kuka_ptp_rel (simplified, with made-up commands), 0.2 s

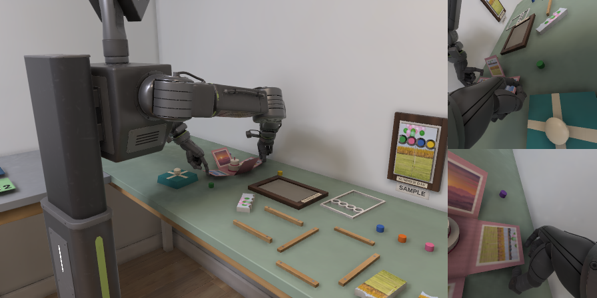R joints 82 13 -110 54 101 -35 -8, 647 -27 15, -5 -5 -100, 69 72 -7, 27, tips 13 11 90, 13 66 91, 5 36 63, -8 34 56, -18 33 51. L joints 56 48 -85 132 42 -66 37, 360 70 30, -8 10 -99, -64 75 13, 0, tips 28 -66 79, 23 -95 101, 4 -34 54, -8 -31 50, -19 -32 46. Torso joints 697. Base. Camera -453 -875 480, 69 67 -28, 69 -72 -2

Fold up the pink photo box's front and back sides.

R: PTP_REL {A1 -0.31, A2 0.01, A3 0.00, A4 0.04, A5 -0.30, A6 0.25, A7 0.13}
R: GRIP(27.7)
L: PTP_REL {A1 -0.53, A2 -0.17, A3 -0.22, A4 -0.56, A5 -0.64, A6 0.46, A7 -0.12}
